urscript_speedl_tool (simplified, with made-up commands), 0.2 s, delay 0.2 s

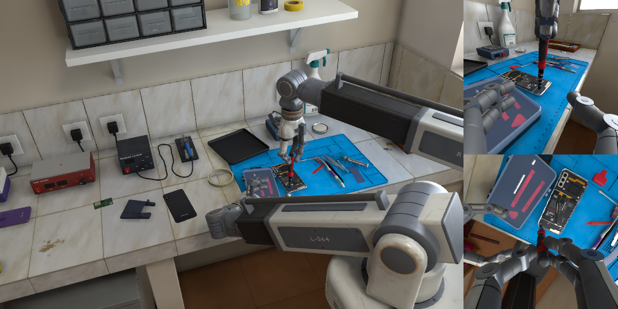R 129 753 1004, 1 100 0, 68 -1 73, 6, tips 0 -13 145, 12 12 146, -12 9 146. L 76 831 950, 65 22 73, 75 0 -66, 69, tips 0 44 145, 12 -42 147, -12 -43 147. Camera 896, -4 59 81, 100 7 0

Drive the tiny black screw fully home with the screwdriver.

right: speedl(in_tool([0.008, -0.013, 0.000, -0.02, 0.04, 2.20]), a=5)
right: rq_move(255)
right: set_thumb([0.000, 0.000, 0.000])
right: set_index([0.000, 0.000, 0.000])
right: set_middle([0.000, 0.000, 0.000])
left: speedl(in_tool([0.000, 0.000, 0.000, 0.00, 0.00, 0.00]), a=5)
left: rq_move(114)
left: set_thumb([0.000, 0.000, 0.000])
left: set_index([0.000, 0.000, 0.000])
left: set_middle([0.000, 0.000, 0.000])
